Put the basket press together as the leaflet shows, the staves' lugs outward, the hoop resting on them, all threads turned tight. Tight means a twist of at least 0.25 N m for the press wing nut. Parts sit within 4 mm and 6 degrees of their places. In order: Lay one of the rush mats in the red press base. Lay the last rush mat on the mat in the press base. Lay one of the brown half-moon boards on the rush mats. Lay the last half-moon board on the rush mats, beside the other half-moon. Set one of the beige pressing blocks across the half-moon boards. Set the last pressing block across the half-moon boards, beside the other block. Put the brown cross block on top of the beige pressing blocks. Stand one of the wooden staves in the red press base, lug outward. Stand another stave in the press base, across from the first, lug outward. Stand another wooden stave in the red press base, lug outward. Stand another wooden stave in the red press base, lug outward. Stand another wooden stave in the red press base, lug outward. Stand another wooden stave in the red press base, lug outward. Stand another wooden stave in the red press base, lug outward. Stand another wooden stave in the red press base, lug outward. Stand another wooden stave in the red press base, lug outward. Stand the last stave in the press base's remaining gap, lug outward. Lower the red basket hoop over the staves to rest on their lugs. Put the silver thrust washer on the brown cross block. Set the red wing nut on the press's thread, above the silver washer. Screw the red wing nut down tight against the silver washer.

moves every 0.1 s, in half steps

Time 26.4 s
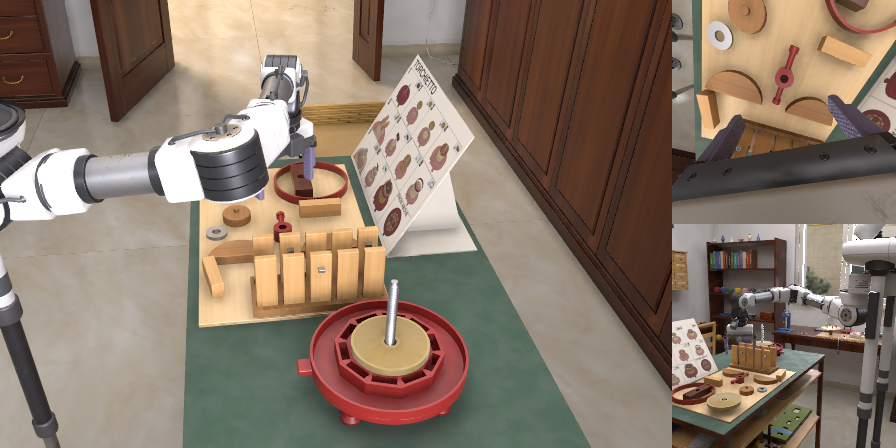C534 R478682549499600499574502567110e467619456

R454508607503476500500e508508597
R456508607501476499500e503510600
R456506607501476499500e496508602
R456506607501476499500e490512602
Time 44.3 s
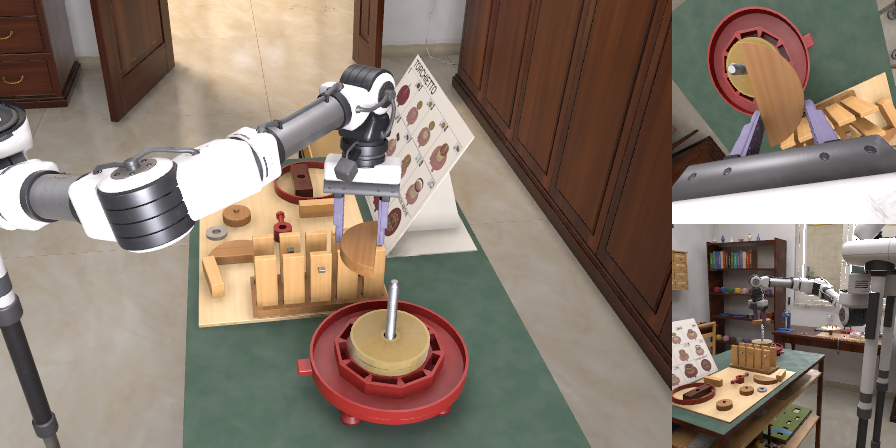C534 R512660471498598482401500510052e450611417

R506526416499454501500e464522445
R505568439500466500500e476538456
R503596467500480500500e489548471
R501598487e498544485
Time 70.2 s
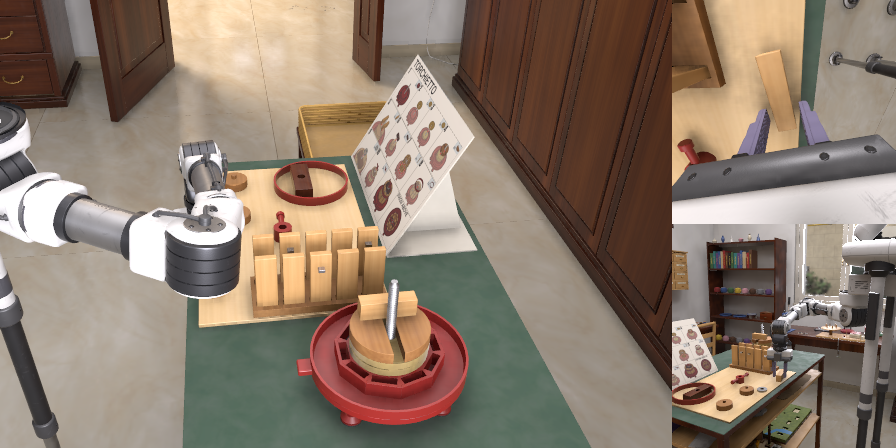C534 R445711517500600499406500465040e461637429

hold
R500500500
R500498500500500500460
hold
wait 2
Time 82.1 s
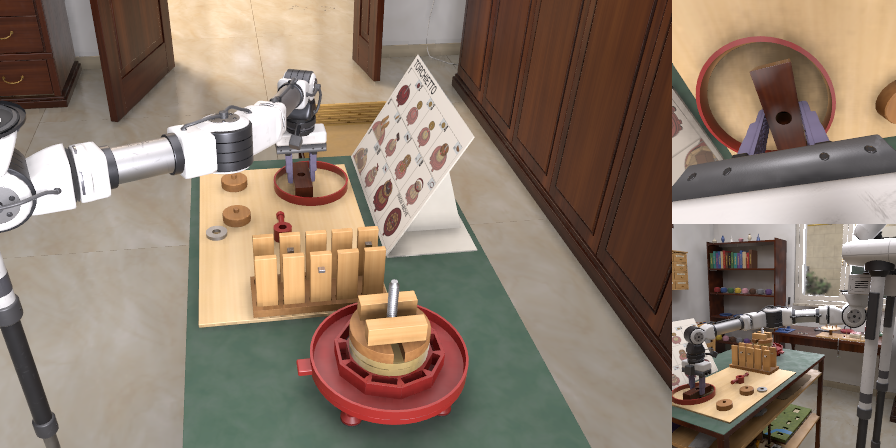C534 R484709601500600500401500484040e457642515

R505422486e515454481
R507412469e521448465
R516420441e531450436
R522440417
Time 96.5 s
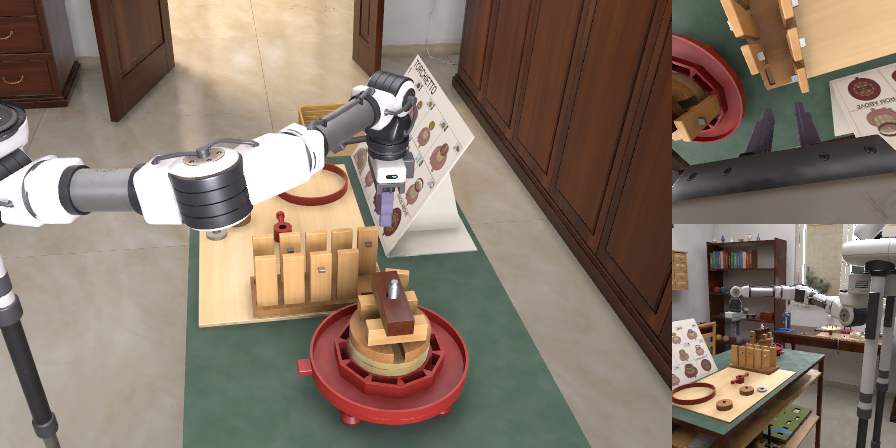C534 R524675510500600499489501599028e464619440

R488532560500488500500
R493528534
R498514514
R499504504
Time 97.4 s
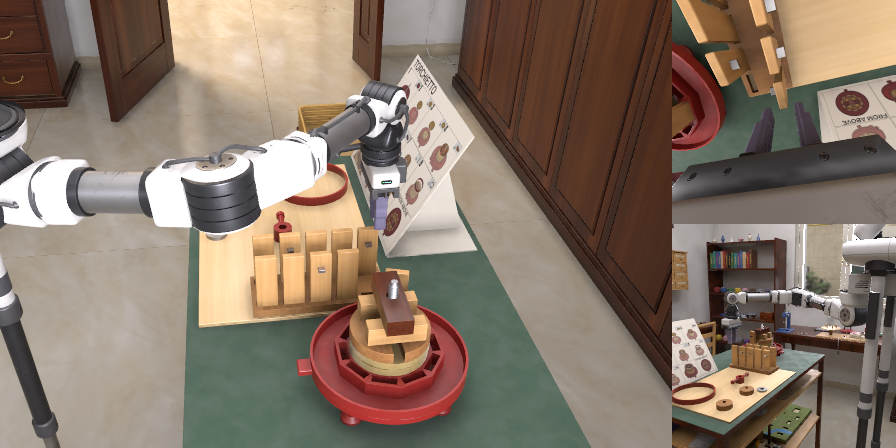C534 R523683517501600500485500599028e466625445

R500536500e501514499
R499522501e501506501
hold
hold
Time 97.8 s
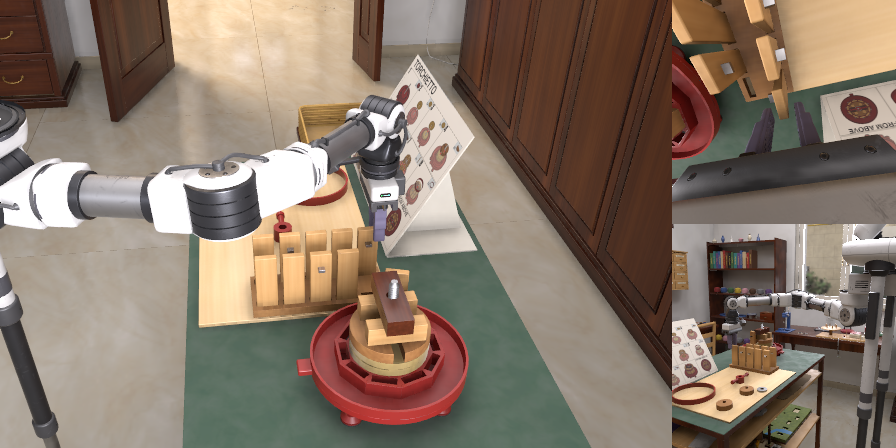C534 R522688517501600500485500599028e466627445

R501500499501500501472
hold
R500500500
hold
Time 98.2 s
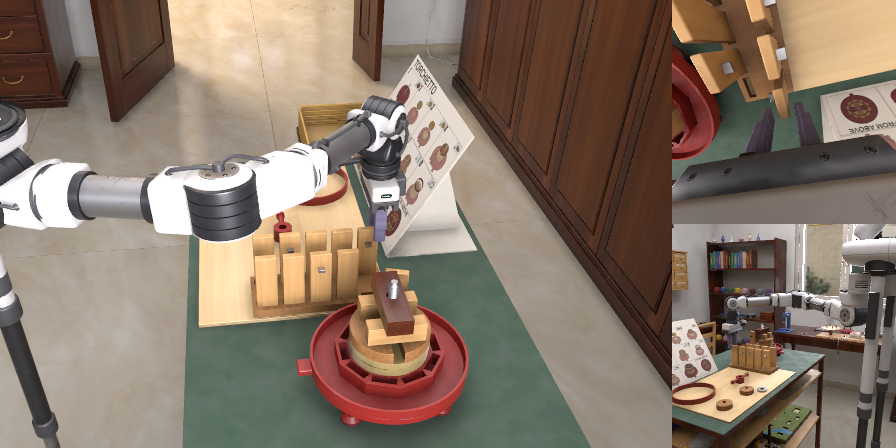C534 R523688516500600501485499599026e466627445

hold
hold
hold
hold
R500480500
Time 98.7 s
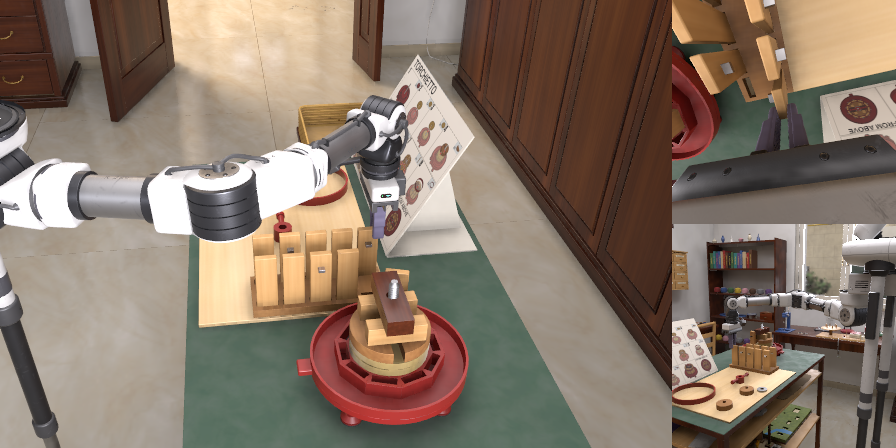C534 R522688517500600500485500599011e466627445

R500456500
R500430500e496462504
R501412499e493454505
R502398491e490452502
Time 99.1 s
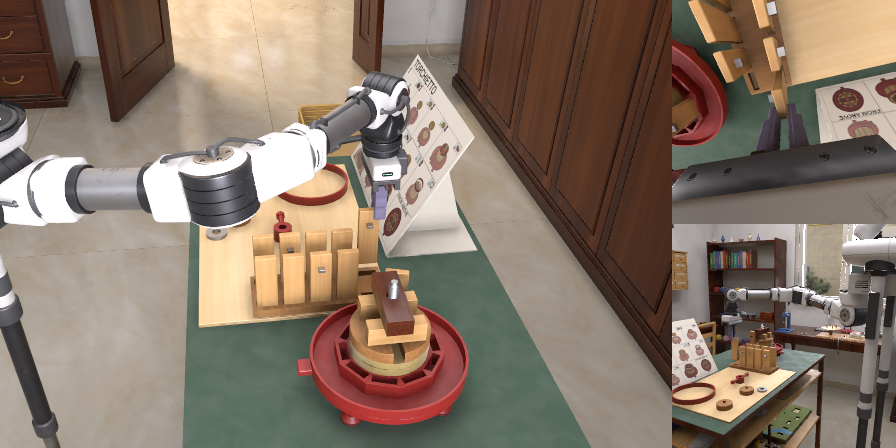C534 R523675517500600501485499599011e465620445

R503396479500498500500e489452498
R509406454500494500500e485454486
R514420431500492500500
R518436413499490501500
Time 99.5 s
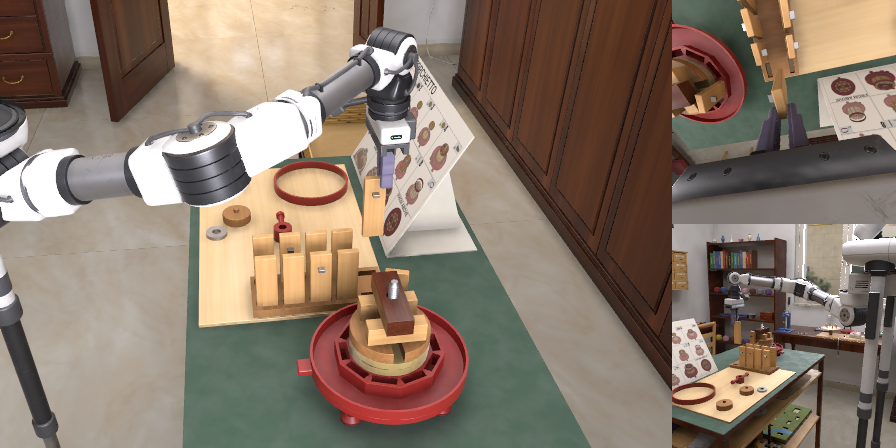C534 R524655508500600501481499598011e462611442

R517448404499490501500
R520456399499488501500e476478459
R521458397499488499500
R520456399499488499500
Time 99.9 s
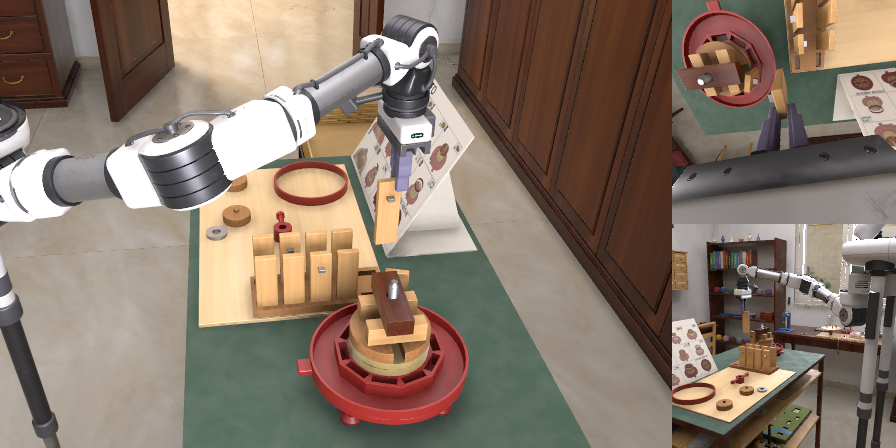C534 R528645487500600501473499596011e458607433

R520458399497490500500
R518458397499490501500
R520458399499488501500e484484485
R520456399499488499500e487478491
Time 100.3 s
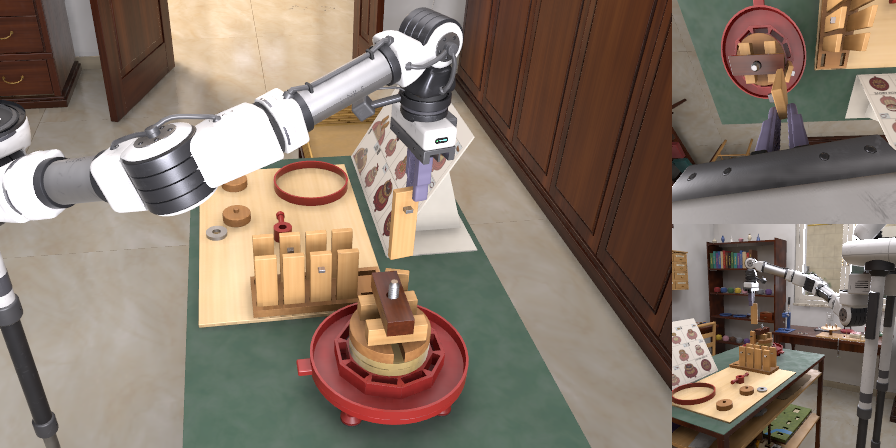C534 R532636466499600501465499594011e454605429

R520458399497488500500e490484499
R520468396497490500500e494490500
R518486397497490500500e500498500
R516528414499490499500e498516482
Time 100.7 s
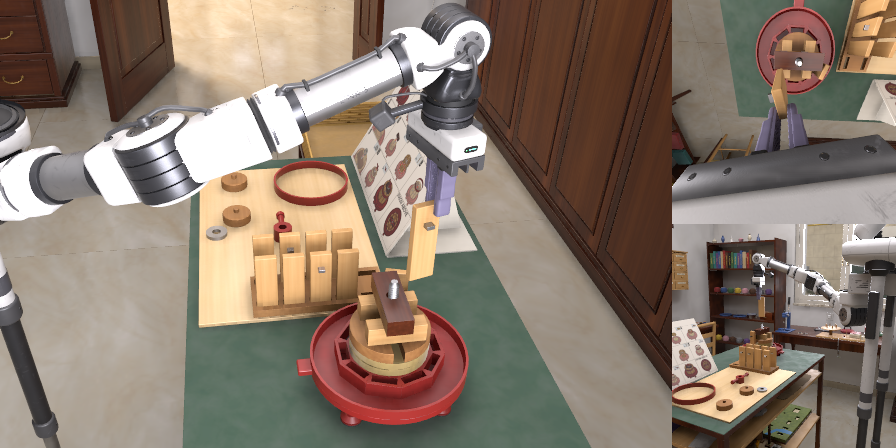C534 R536630445499600500457499590011e453602428

R512572440500492500500e496534466
R507600469e492546455
R504608490e491552456
R500610500e494554462
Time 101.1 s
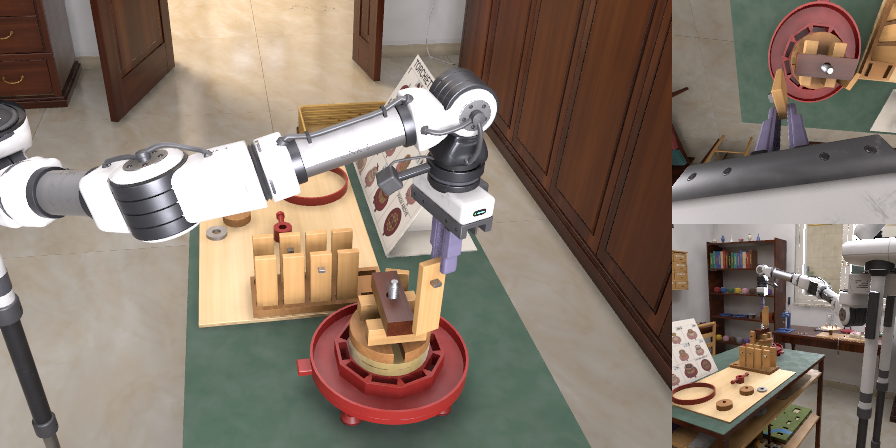C534 R538648436499600500454500589011e452611420

R499606501e493550469
R499586501
R500560500
R500530500
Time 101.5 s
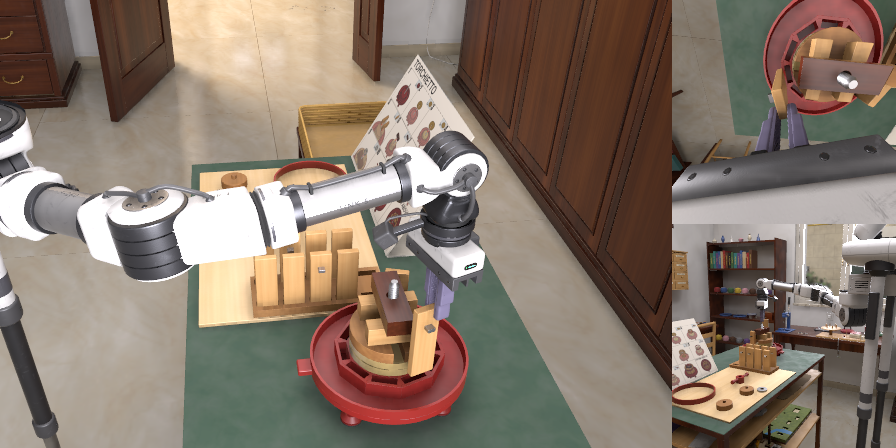C534 R538666436499600500454500589011e451620415

hold
hold
hold
hold
R496504510
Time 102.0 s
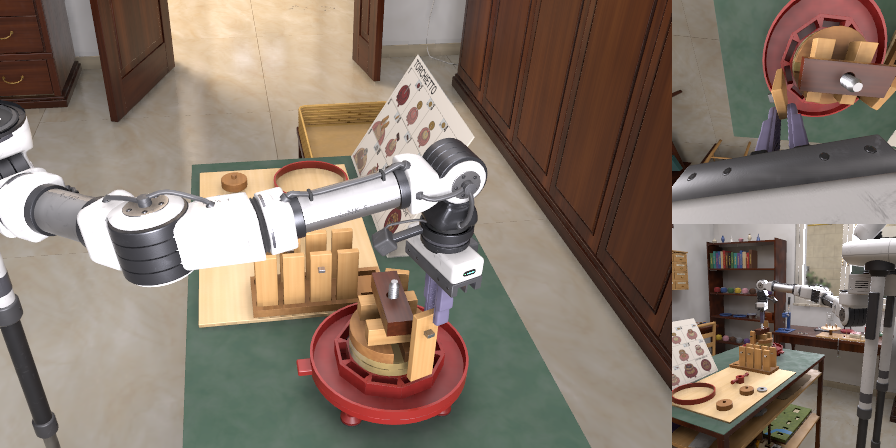C534 R538668436499600500454500589011e451621415

R491508519501500499500
R491514516
R495518509
R499520504
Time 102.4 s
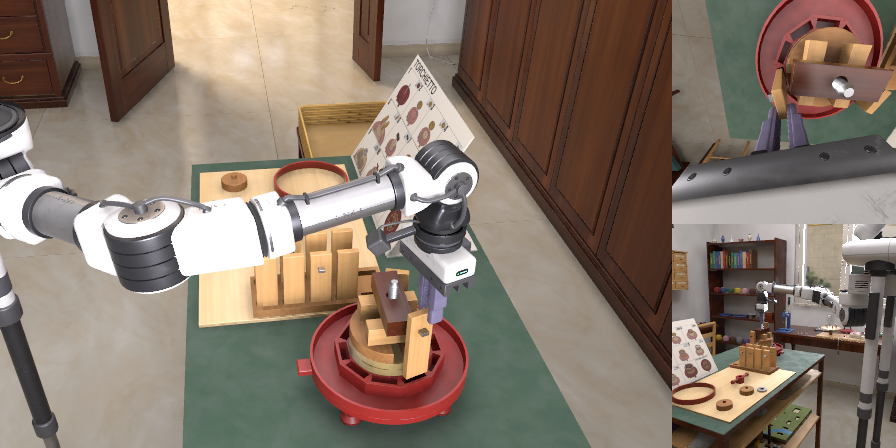C534 R537670439500600501454500589011e450622413

R499522501
R500526500
R500530500e498510496
R500526500e500508497
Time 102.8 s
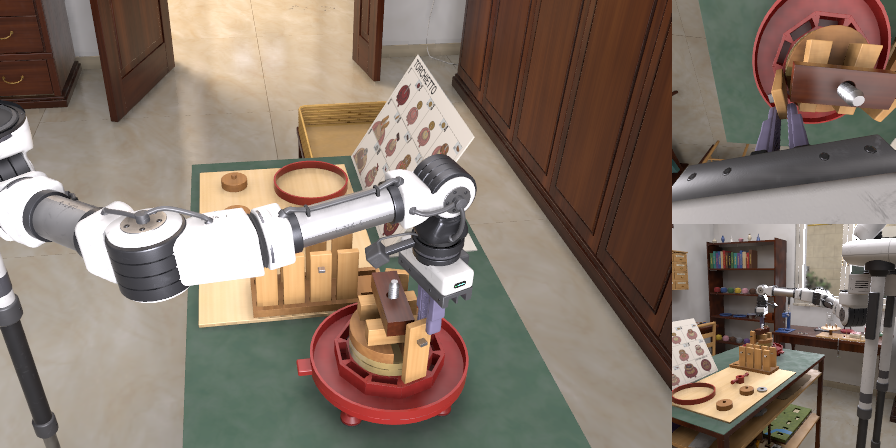C534 R537676440500600501454500589011e450625413

R500518500e496506496
R500510500
R500504500
hold
hold
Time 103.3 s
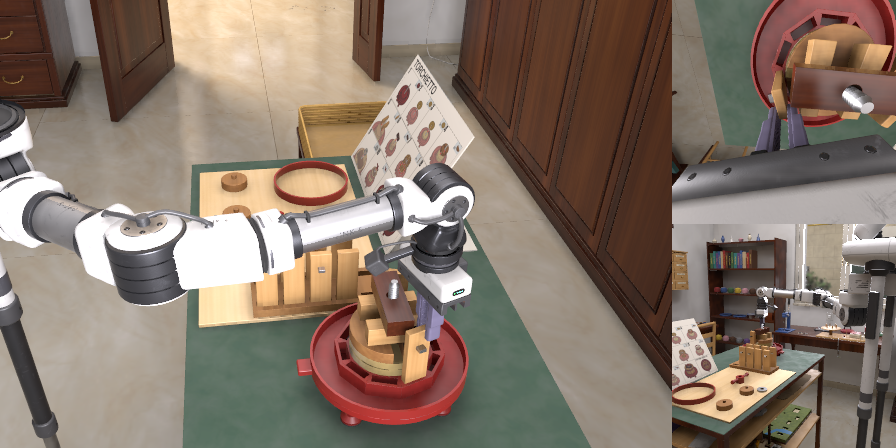C534 R537678439500600501454500589011e450626412

R500502500500502500513
hold
R500502500500500500500
hold
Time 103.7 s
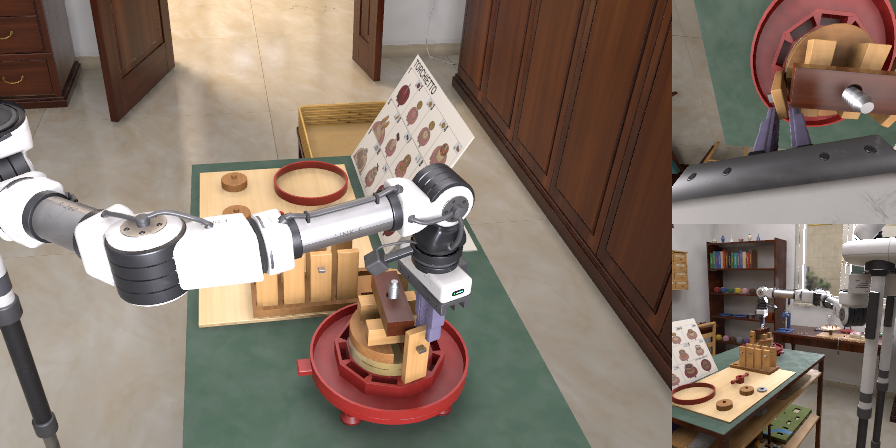C534 R537678439500600501455500589015e450626412

hold
hold
R500488500
R500468500
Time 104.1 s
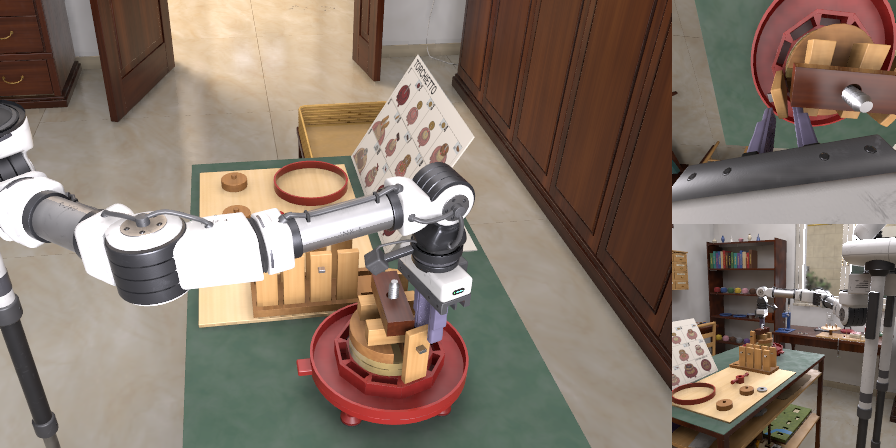C534 R537678439500600501455500589024e450626412

R499440501
R496416504e500456511
R477418519500502500504e486454498
R445446545500506500500e472466477
